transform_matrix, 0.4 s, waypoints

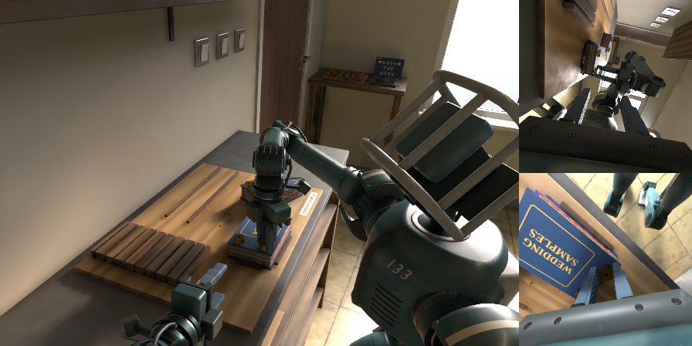R 327 -154 77, 0 1 -100, -48 88 1, 24. L 432 38 138, -41 -90 -17, -7 -16 99, 50. Base. Camera 419 540 625, -9 -88 -47, -100 8 4
right matrix: -0.879 -0.477 -0.002 0.327 -0.477 0.879 0.006 -0.154 -0.001 0.007 -1.000 0.077; gripper: 0.024
left matrix: 0.910 -0.071 -0.410 0.432 -0.416 -0.156 -0.896 0.038 -0.001 0.985 -0.172 0.138; gripper: 0.050
base: 0.000 0.000 0.000

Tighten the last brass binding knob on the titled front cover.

right matrix: -0.916 0.402 -0.005 0.327 0.402 0.916 0.000 -0.155 0.004 -0.002 -1.000 0.076; gripper: 0.016
left matrix: 0.910 -0.071 -0.409 0.433 -0.416 -0.157 -0.896 0.038 -0.001 0.985 -0.172 0.138
